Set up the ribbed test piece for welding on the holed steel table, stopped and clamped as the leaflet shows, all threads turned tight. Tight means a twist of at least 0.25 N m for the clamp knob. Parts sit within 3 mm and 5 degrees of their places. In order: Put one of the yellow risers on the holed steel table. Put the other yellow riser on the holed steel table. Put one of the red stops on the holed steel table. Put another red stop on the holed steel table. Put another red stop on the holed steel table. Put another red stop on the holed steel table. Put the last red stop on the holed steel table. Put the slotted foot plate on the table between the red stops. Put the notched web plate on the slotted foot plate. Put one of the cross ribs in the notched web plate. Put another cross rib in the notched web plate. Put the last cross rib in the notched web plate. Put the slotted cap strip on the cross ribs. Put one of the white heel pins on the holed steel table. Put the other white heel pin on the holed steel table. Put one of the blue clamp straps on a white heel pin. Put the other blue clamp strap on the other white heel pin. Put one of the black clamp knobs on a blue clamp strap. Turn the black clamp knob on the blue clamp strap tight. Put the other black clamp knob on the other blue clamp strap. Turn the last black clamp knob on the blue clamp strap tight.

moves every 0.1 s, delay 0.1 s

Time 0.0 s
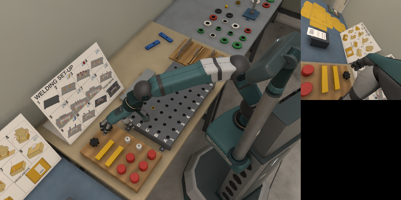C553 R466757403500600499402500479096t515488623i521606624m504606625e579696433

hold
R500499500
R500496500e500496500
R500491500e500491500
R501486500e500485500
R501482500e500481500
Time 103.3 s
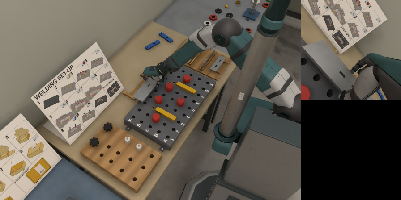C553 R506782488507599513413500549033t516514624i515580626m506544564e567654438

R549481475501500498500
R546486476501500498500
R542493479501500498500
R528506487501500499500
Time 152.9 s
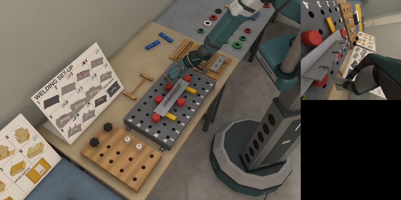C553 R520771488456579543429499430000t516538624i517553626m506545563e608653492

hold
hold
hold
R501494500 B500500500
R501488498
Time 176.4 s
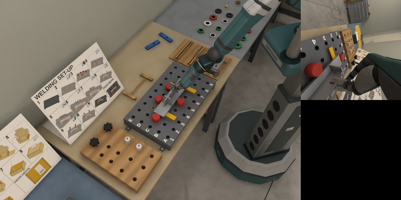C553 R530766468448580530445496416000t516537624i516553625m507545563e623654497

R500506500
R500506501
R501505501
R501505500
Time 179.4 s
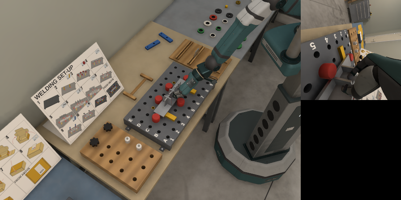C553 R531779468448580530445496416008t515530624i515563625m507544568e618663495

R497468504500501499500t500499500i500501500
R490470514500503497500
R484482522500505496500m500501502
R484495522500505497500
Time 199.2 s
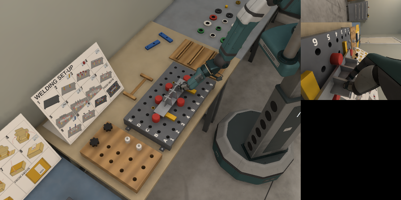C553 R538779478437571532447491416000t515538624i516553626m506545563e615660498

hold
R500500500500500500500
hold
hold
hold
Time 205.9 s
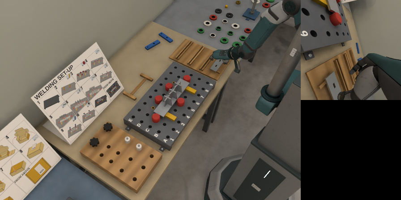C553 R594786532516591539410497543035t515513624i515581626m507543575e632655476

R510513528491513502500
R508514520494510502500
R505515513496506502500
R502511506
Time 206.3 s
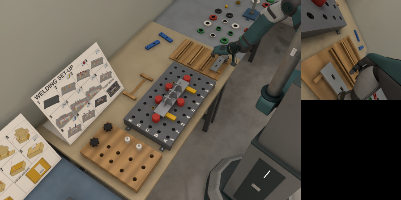C553 R597792540518594528417500555035t515513624i515581626m507543575e633661481

R501505502500501500500
hold
R500500500500500500500
R500500500
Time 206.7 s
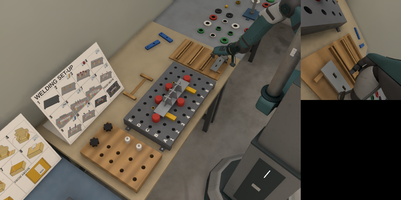C553 R597793541518595527417500556035t515513624i515581626m507543575e633662482

hold
hold
R500503499
R500507499
R500511499
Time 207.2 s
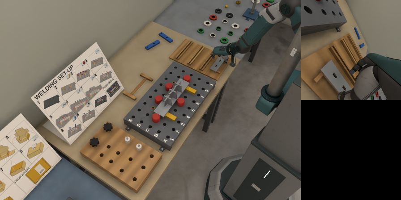C553 R597794541518595527417500556035t515513624i515581626m507543575e633663483

R500514499
R500514499
R499512499
R499507500
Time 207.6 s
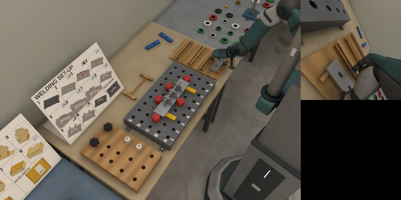C553 R597800541518595527417500556035t515513624i515581626m507543575e632668484

R500503500
hold
Rt500506500i500495500
hold
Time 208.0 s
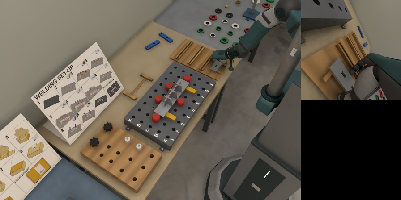C553 R597801541518595527417500556035t515513624i515581626m507543575e632669485

Ri500495500
Rt500504500i500494500
Rt500504500i500495500
Ri500494500
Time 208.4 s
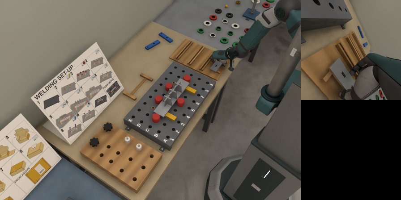C553 R597801541518595527417500556026t515518624i515576626m507543575e632669485

Rt500504500i500499500
Rt500501500i500497500
Rt500508499i501490498m500500498
Rt501515497i502482496m500500497
R500499500t502521495i503478494m500500497
R500494499m500500497
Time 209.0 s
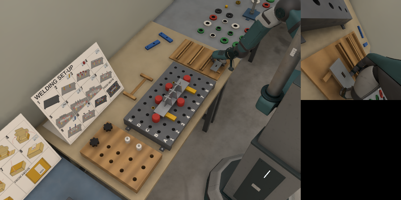C553 R597801541518595527417500556021t515521624i515571626m507544572e632669485

R500488499t502522494i503478494m500500497
R500480500t501522494m500500497
R501472501m500500497
R505465503500501500500m500500497
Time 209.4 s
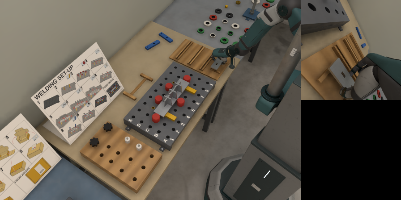C553 R597795541518595527417500556020t516522624i516571626m507544569e632665483

R509461507500502500500
R517459514500504500500m500500497
R524459520500506500500
R529460524500507500500
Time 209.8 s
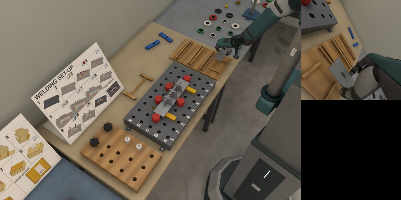C553 R603778546519594526420500560020t515522624i516571626m507544565e640651478

R531461525500508500500t502521494m500501498
R531462525500508500500
R531464525500507500500
R528476523500506499500
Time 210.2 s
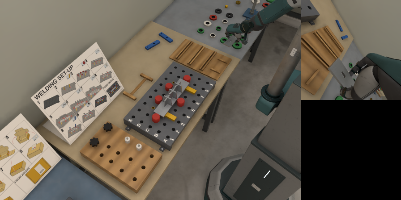C553 R615762556522595524427499569021t515522624i516571626m507545563e649643475

R524491520500505499500
R516507512
R507514505500502500500
R502511501
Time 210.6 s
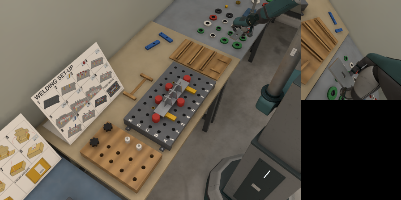C553 R622763561524595522431500572021t516522624i516571626m507545563e652645477

R501504500
hold
hold
hold
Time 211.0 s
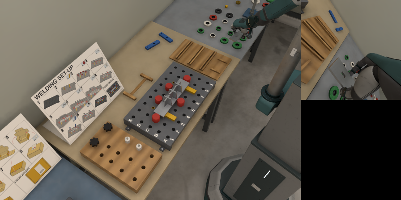C553 R622764561523595523431500572021t516522624i516571626m507545563e652645478

B495500502
B487500505
B476500510
B466499515
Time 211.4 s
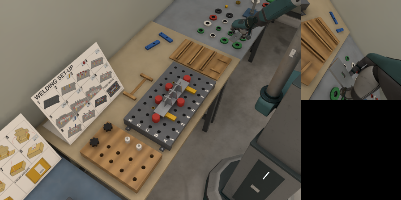C553 R617764557523595523430500572021t516522624i516571626m507545563e648645475

B457499519
Rt503521495 B450499521
B443499523
B437498526
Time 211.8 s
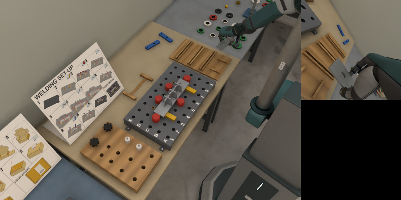C553 R595764540522595524426500567021t517522624i516571626m507545563e630645459

R499498498 B432498527
B429498528
R500499499 B428498528
B427498529
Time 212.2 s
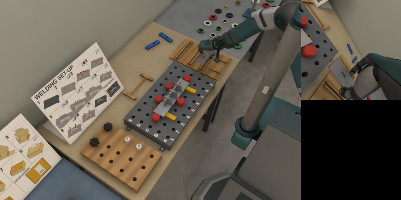C553 R564764513520595526421500561021t517522624i516571626m507545563e606645435

B428498527
B431498526
B435498525
B440499523
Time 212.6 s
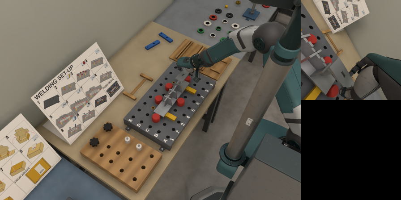C553 R537764484518595527416500555021t517522624i516571626m507545563e585645410

B447499520
B455499518
R501499501 B464499515
B473499510
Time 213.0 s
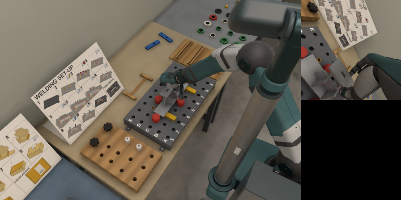C553 R519764463516594528413500550021t517522624i516571626m507545563e571645392

B483500506
hold
hold
hold
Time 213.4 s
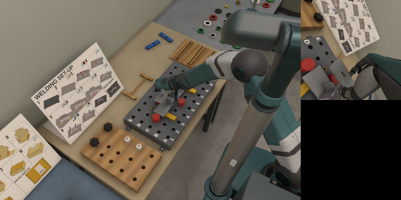C553 R516764458516595528413500549021t517522624i516571626m507545563e568645388

R503500503 B500500500
R506501506501501500500
R512504513501503500500
R516506518501504500500
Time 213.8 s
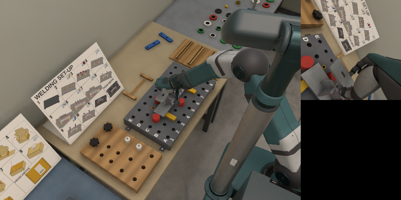C553 R518765460516594529414500550021t517522624i516571626m507545563e569646388

R519507522501504500500
R520507523502505500500
R516511518501504500500
R511513512
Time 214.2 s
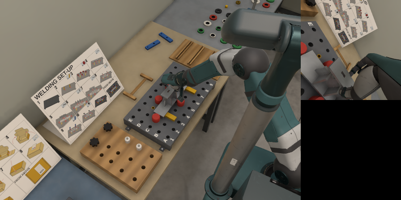C553 R525768469518594529417499556021t517522624i516571626m507545563e571649393

R505510505501501500500
R502504502
R501500500
hold
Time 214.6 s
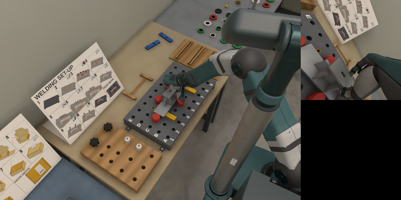C553 R527772471518594529418498557021t517522624i516571626m507545563e571652396

hold
hold
R500499499500499499500t500522494
R500500497500498498500
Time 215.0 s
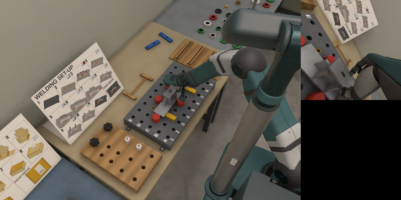C553 R527772471518594530418498557021t517522624i516571626m507545563e571652396

R499501497500498498500
R499503498
R500504500
R501505500
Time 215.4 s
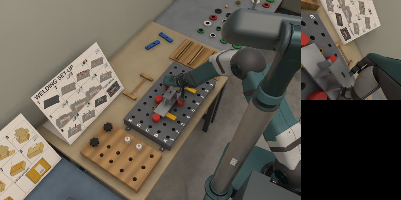C553 R527773470520593530416500555021t516522624i516571626m507545563e571652396

R501505500
R501505500
hold
hold
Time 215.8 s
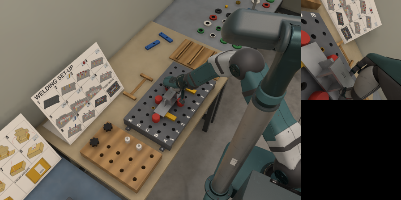C553 R527775470520593530416500555021t516522624i516571626m507545563e570654397

R500499500
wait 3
Rt502520495i502479494
R501500500t501510498i501490498
Rt500499500i500501500
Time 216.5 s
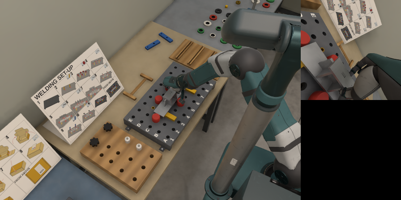C553 R527775470520593530416500555021t516522624i516571626m507545563e570654397

Rt500498500i500502500
R500500500t500496500i500504500
Rt499491500i500508500m500499503
Rt499492500i499508500m500500506
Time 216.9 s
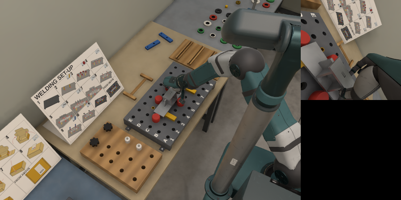C553 R527775470520593530416500555025t516520624i516574626m507545563e570654397

Rt499495500i499505500m500500506
Rt500499500m500500506
Rm500499505
Rt500501500m500499504
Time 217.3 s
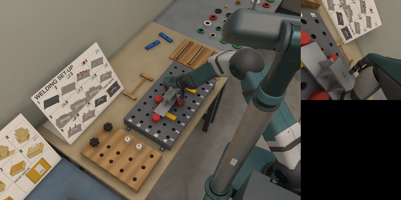C553 R527775471520593530416500555035t515513624i515581626m507544571e570654397

hold
hold
R498487496499500500500t500505500i500495499m500500501
R494477489
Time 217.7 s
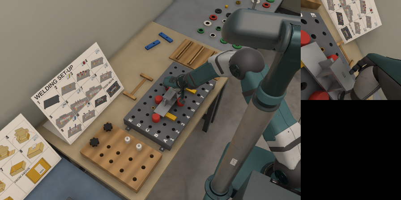C553 R527775470520593530416500555034t515513624i515581626m507543574e570654397

R486483475497499502500i500495500
R479499462495499503500t500504500i500496500
R474507456494499503500t500502500i500498500
R473509455494499504500t500509499i500492499m500500498
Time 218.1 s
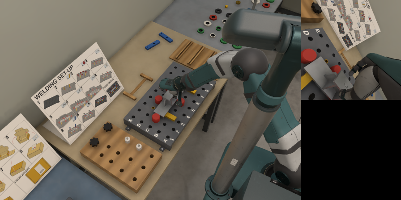C553 R520770459516595525416500554025t516519624i515575625m507543574e569648391

R474509454494499504500t500503500i500497500m499500500
R474509453494499504500t500510498i501489498m500500498
R473509453493499503500t500497500i500503500m500500501
R472508453493499503500
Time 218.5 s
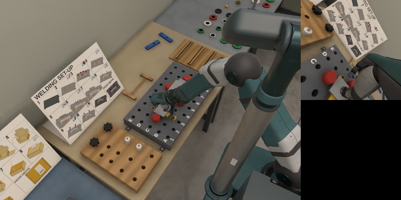C553 R508774438511598516415500552014t516526623i516567624m506543573e562647384

R472508453494499504500i499506501
R473509453494499504500
R473509453494499504500
R473509454494499504500
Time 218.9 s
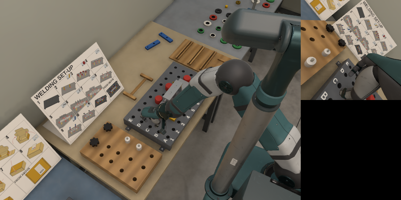C553 R499778421506599509414501551022t516521624i515573625m506543574e557648379

R474508456494499503500
R477509459494499503500
R483511470496499502500
R490514481
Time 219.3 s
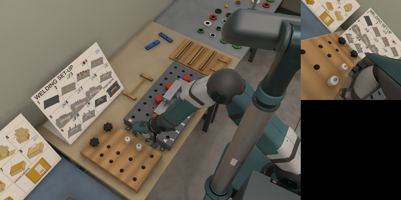C553 R488781404501600501413501550022t516521624i515573625m506543574e550650373

R495511491499500501500
hold
R500501499
hold
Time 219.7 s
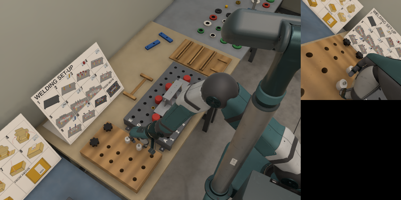C553 R487785401500600500413501550022t516521624i515573625m506543574e546653371

hold
hold
R500508500
R500516500
R500519501
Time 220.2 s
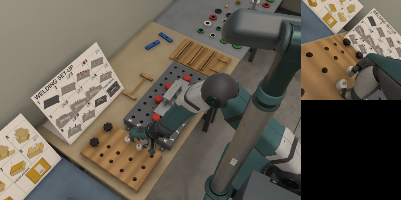C553 R487786401500600500413501550022t516521624i515573625m506543574e546654372

R500515501
R500508500
hold
hold
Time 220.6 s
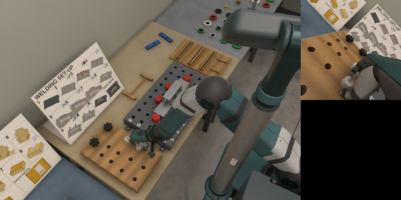C553 R486792401500600500413501550022t516521624i515573625m506543574e543658373

Rt500505500i500496500
hold
Ri500496500
Rt500503500i500496500
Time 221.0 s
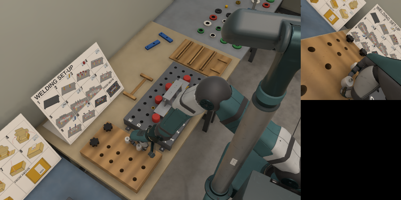C553 R486792401500600500413501550016t516525624i515569625m506543574e543658373

Rt500503500i500496500
Ri500496500
Rt499503500i500496500
Rt499503500i500501500
Ri500501500
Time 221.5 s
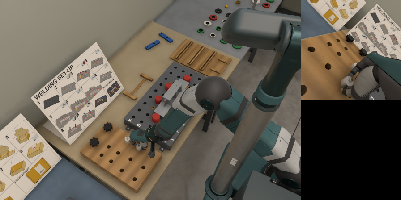C553 R486792401500600500413501550012t516528624i515566625m506543574e543658373

Rt500502500i500496499
Rt501506498i501490498m500500498
Rt501511497i502486496m500500497
R500497500t501512497m500500497
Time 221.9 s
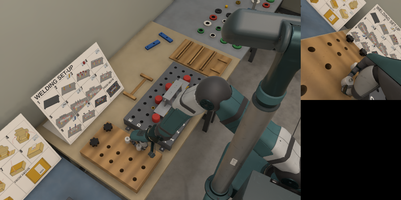C553 R486792401500600500413501550010t515529624i515565625m506543574e543658373

R500482500m500500497
R501465502t501513497m500500497
R504455511500502500500m500500497
R508456523500505500500m500500497
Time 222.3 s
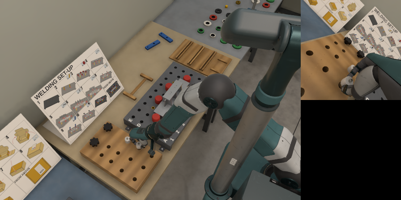C553 R486785402500600500413500550009t515529624i516564625m507543570e546653372

R511470538500508500500
R515487549500510500500m500500497
R517497555500511500500
R519499557500511500500m500500497
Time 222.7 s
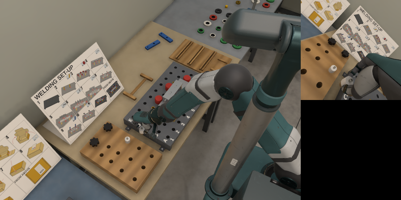C553 R491773415500600500419500558009t515530624i516564625m507543567e555646374

R520498557501511500500
R520498557501510500500
R519498557501510500500m500501499
R519498558501510500500
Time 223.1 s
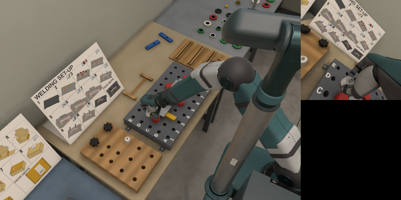C553 R499772441500600500430500571009t515530624i516564625m507543564e560651386

R520498557501509500500
R520498557501509500500
R519498556501509501500
R519499556501508501500
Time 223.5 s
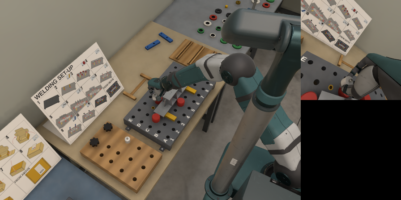C553 R505772461500600500439500579010t515530624i516564625m507544563e563655393

R519498556501508500500
R520498557501507500500
R520499557501507500500
R519502554501507500500
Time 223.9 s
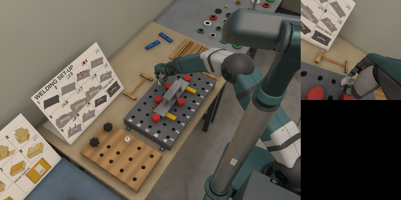C553 R514772487500600500449500586010t515530624i516564625m507544563e568668405

R516513546501506501500
R512525536501504501500
R508530521501502500500
R504527509
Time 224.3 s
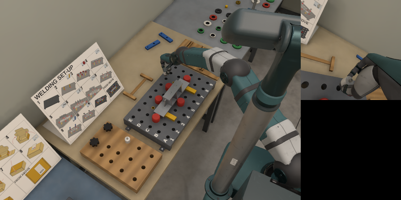C553 R519778505500600500456499590010t515530624i516564625m507544563e570684412

R501516502
R500507500
hold
hold
